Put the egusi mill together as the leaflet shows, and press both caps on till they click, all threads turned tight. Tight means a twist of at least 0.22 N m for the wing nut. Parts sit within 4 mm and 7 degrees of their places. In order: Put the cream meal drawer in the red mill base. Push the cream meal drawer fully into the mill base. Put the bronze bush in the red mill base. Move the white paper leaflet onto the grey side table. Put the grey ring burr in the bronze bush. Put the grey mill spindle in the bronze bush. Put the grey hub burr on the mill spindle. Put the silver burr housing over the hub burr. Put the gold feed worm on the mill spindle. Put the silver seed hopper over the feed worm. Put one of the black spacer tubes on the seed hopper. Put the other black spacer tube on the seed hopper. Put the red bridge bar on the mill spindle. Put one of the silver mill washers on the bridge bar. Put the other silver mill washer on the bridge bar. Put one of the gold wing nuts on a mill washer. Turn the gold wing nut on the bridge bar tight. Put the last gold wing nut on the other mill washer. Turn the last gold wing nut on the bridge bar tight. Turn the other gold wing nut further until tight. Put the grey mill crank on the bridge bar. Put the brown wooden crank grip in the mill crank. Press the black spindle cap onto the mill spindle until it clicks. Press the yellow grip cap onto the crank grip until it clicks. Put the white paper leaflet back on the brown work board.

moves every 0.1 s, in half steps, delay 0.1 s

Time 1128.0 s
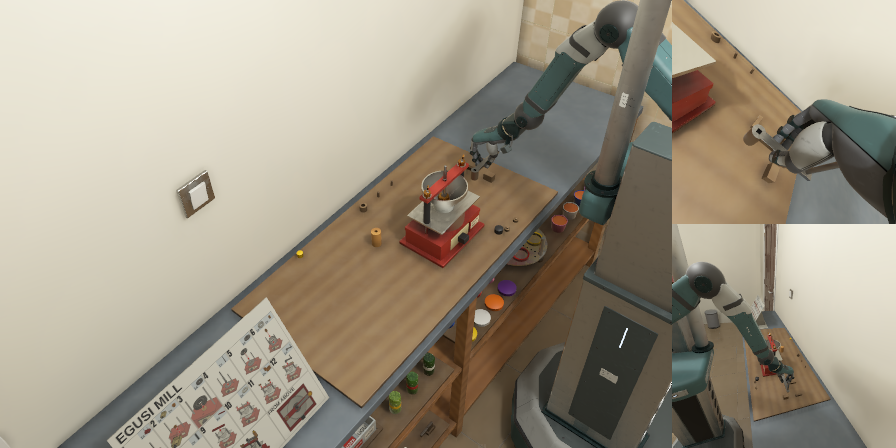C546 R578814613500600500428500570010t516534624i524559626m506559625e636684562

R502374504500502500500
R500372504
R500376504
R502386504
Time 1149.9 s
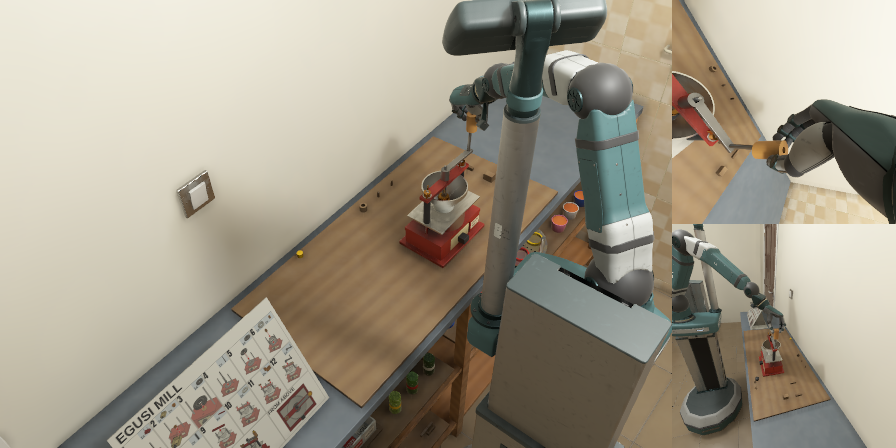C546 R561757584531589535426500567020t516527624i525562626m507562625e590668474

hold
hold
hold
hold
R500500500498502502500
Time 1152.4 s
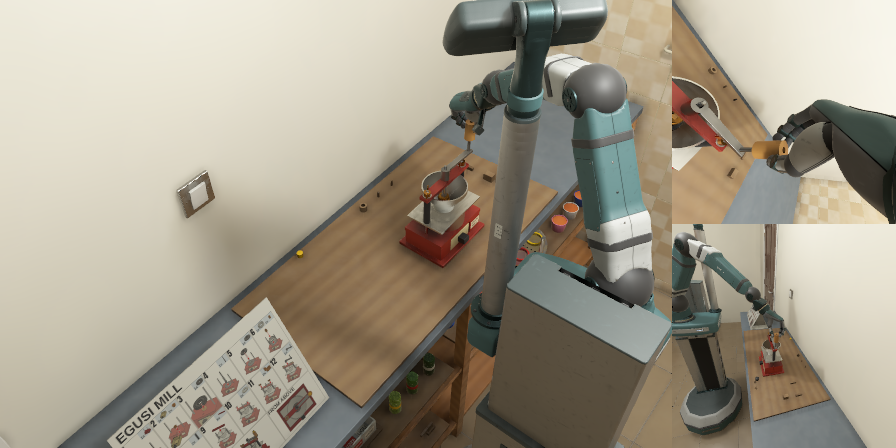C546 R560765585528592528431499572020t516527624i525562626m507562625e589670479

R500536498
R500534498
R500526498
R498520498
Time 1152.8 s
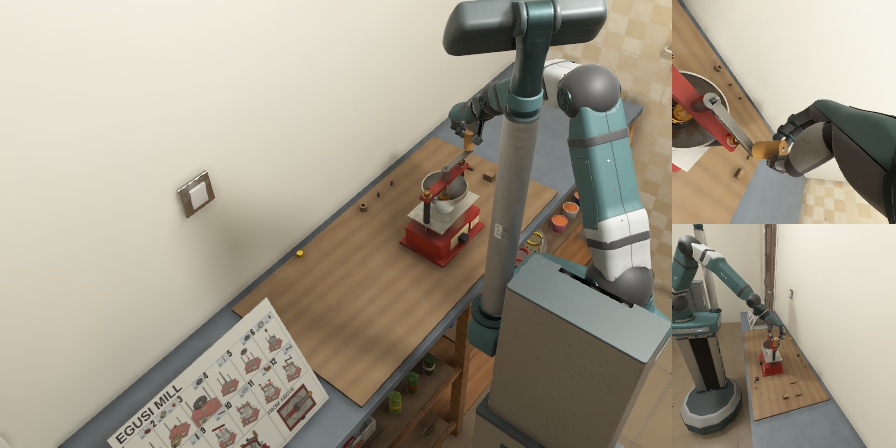C546 R560773584528592527431500572020t516527624i525562626m507562625e588672482

hold
R500502500
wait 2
Rt501507499i499496499m500498499
Rt500499500i500499500m500499500
Rt500498500i500502500m500502500
Rt500496500i500504500m500504500
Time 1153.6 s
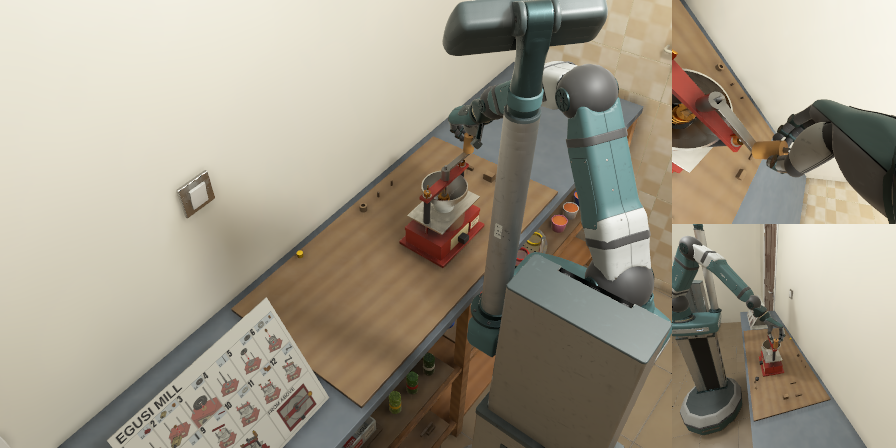C546 R560773584528592528431499572022t515526625i525563626m507563625e588673482

Rt500491500i501514499m500512500
Ri499512499m500511500
Rt500497499i499508499
R500500500i499501500m500502500
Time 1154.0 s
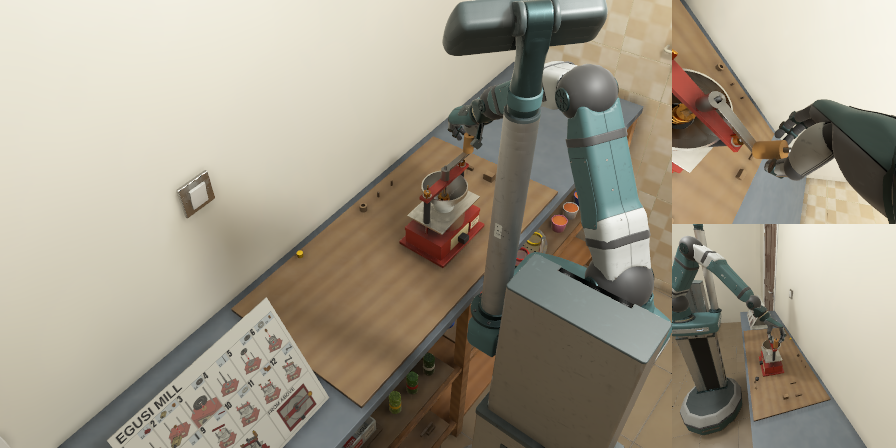C546 R560773584528592528431499572042t515518625i524575625m507574625e588673482

Rt500502500
hold
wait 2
R500474500t500501500i500499500m500499500
R502448500500502500500
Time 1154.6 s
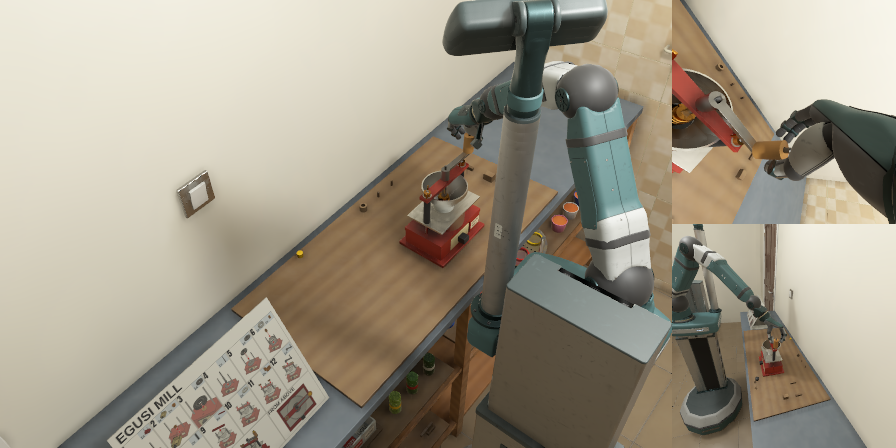C546 R560773584528592527431500572040t515519625i524574625m507574625e588672481

R512438499498508506500
R522446497493518512500
R532466497489526516500
R540484498489532520500
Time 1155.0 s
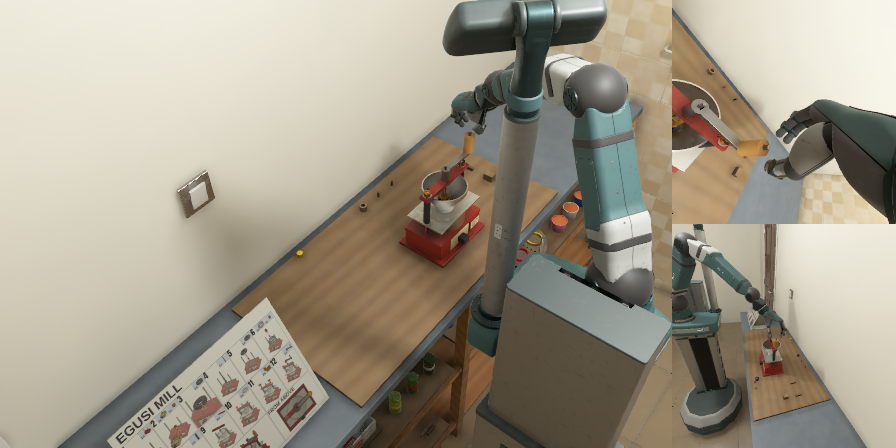C546 R563761584525594522438498578038t515520624i524573625m507573625e591669477

R550496496487540523500
R558502494487548527500
R560514491487550527500
R557536484487546525500
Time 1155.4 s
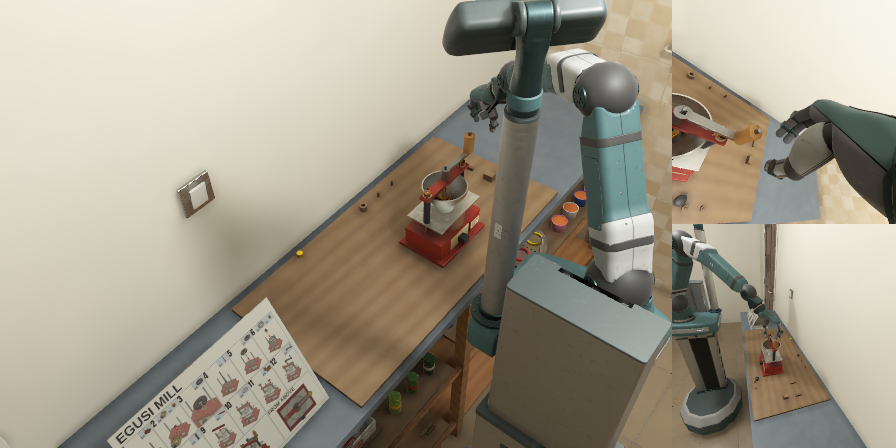C546 R573761582512599508465497594038t515520624i524573625m507573625e595668476

R545578478491534520500
R531614473495522512500
R519634469498510506500
R511638468
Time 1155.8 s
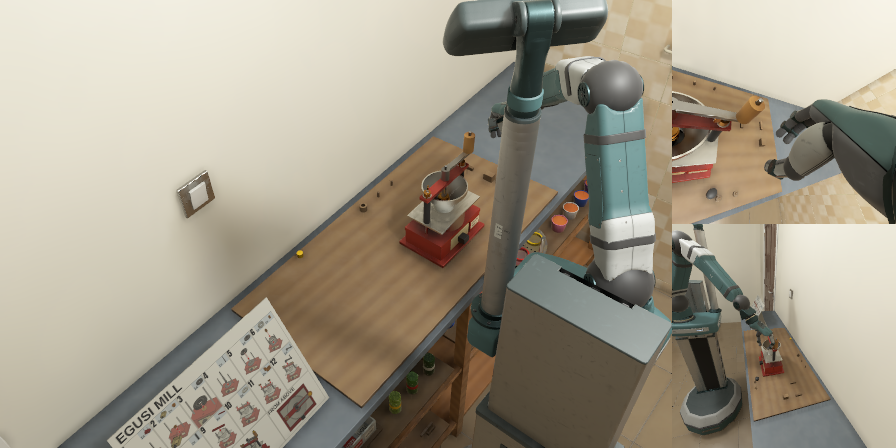C546 R580779577500600500487500599038t515520624i524573625m507573625e596672483

R507636468500500500500
R505636468
R505628470
R503616472
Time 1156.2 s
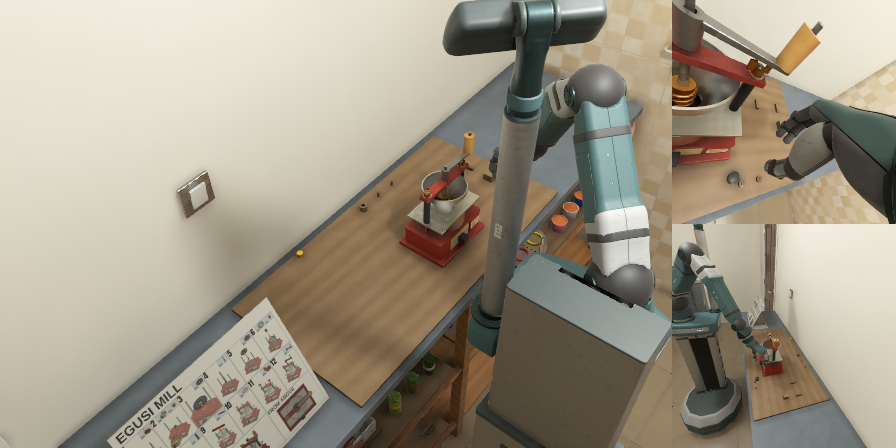C546 R582808570500600500488500599038t515520624i524573625m507573625e595684496

R503586478
R503558486
R502530492
hold
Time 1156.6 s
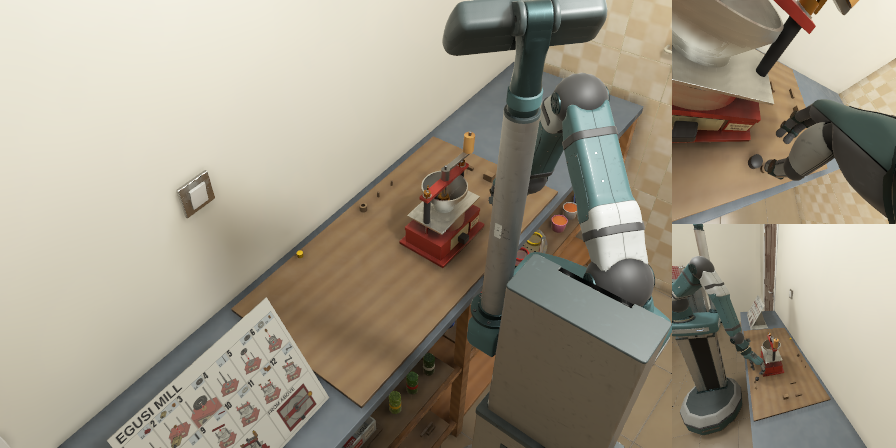C546 R582825566500600500488500599038t515520624i524573625m507573625e594692503

hold
hold
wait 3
R500520500
R500542500
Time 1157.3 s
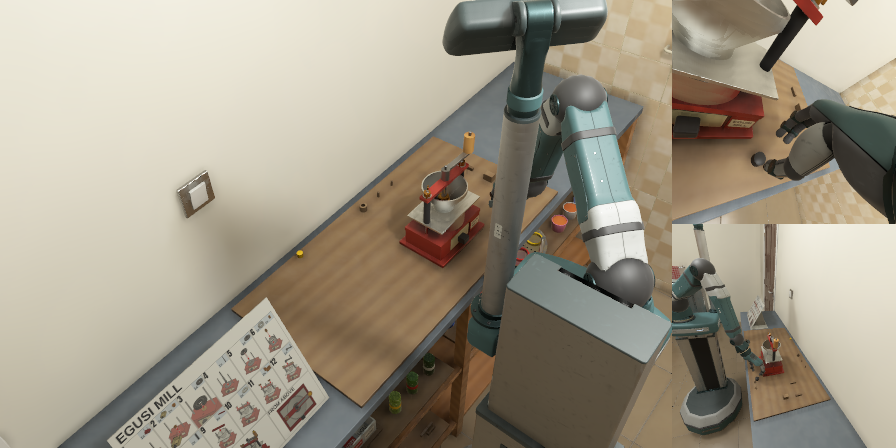C546 R582826566500600500488500599038t515520624i524573625m507573625e594693504

R502554500
R502552500
R500546498
R500538498
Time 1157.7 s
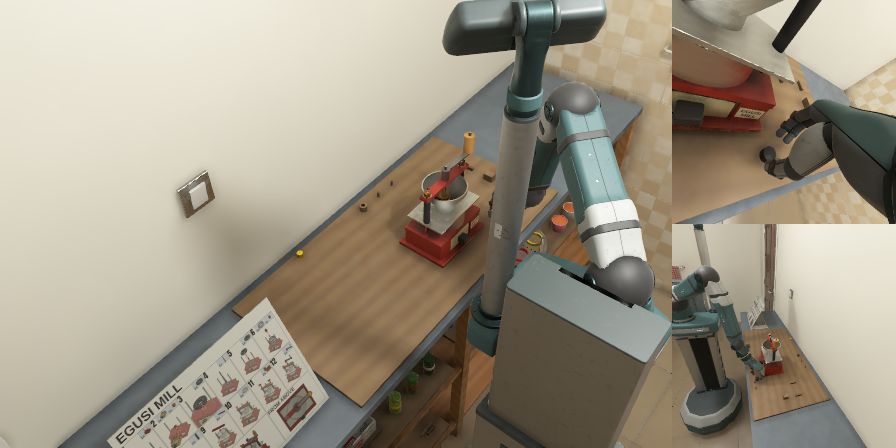C546 R583837566500600500488500599038t515520624i524573625m507573625e593702509

R500522498
hold
hold
hold
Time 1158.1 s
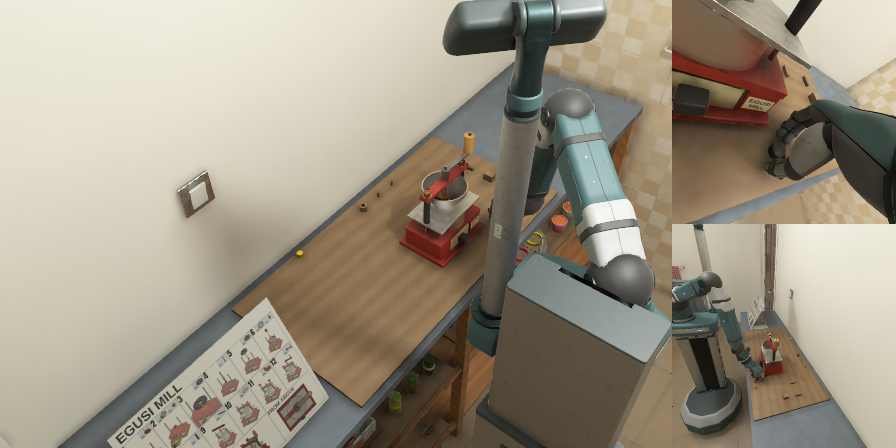C546 R582841566500600500488500599038t515520624i524573625m507573625e593704511

hold
Rt500505500i500495500m500495500
hold
Rt500505500i500495500m500495500
Rt500505500i500495500m500495500
Rt500504500i500495500m500495500
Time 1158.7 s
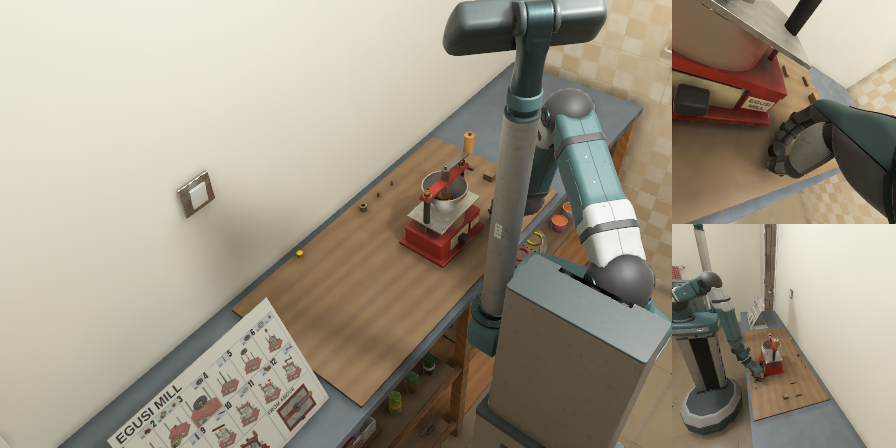C546 R582841566500600500488500599028t516525625i524568625m506568625e593704511

Rt500505500i500495500m500495500
Rt500505500i500494500m500495500
Rt499505500i500494500m500495500
Rt499501500i500499500m500499500
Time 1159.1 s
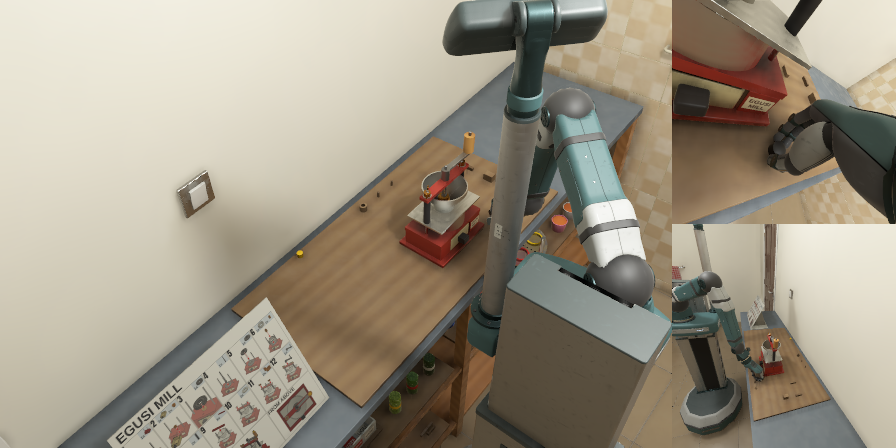C546 R582841566500600500488500599019t516529625i524562626m507563626e593704511

Rt501514496i498495498m500495497
Rt503526490i497489496m499489495
Rt504534484i497484493m499484492
Rt504532486
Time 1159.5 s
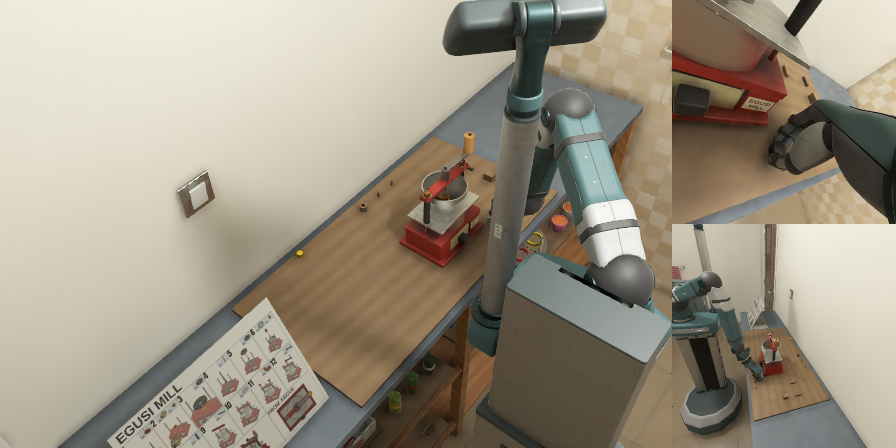C546 R582841566500600500488500599014t516533624i523561625m506562625e593704511

Rt502525491i498486495m499486494
Rt502521492i498488496m499487494
Rt502522492m499487495
Ri498489496
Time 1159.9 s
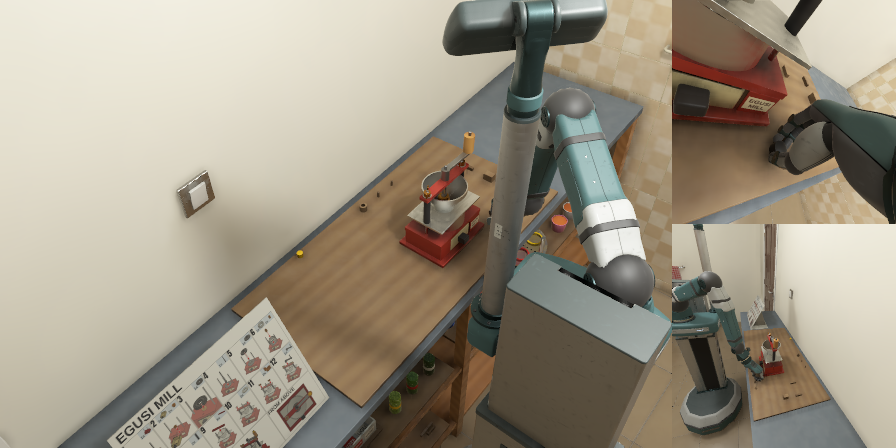C546 R582841566500600500488500599014t516532624i524561625m506562625e593704511

Rt503522492
hold
Rt502522492
Rt500522492m499488495
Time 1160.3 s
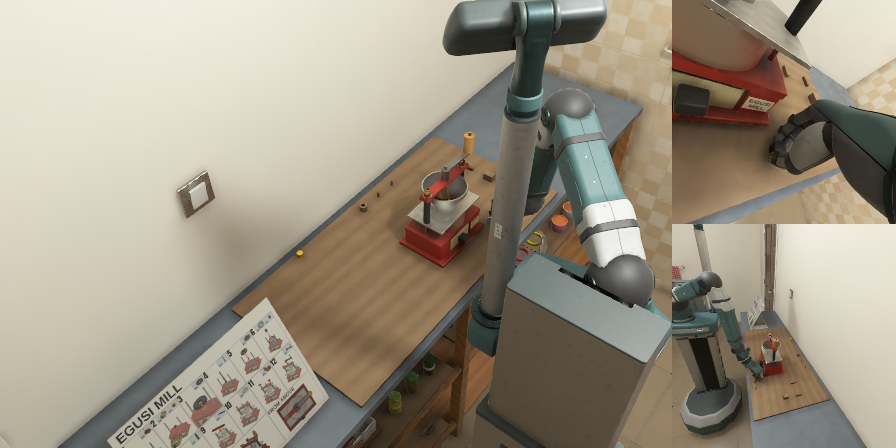C546 R582841566500600500488500599014t517532624i524561625m506562625e593704511

hold
Rt499523492
hold
hold
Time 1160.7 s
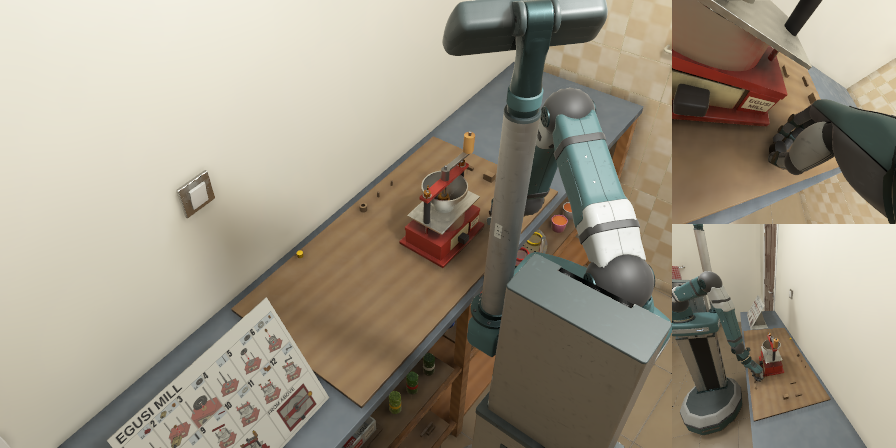C546 R582841566500600500488500599014t515532624i524560625m505562625e593704511

hold
hold
R500478500
R500452500
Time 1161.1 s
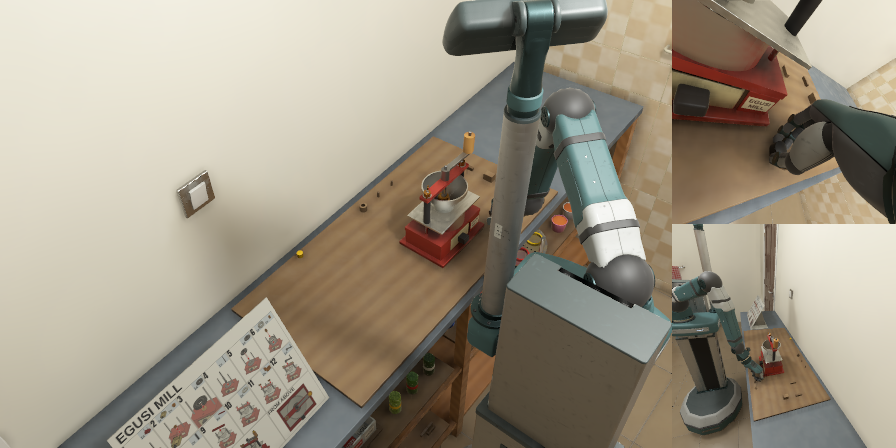C546 R582840566500600500488500599014t514532624i524560625m505562626e593703510

R500430500
R502416500
R502396500
R502380500
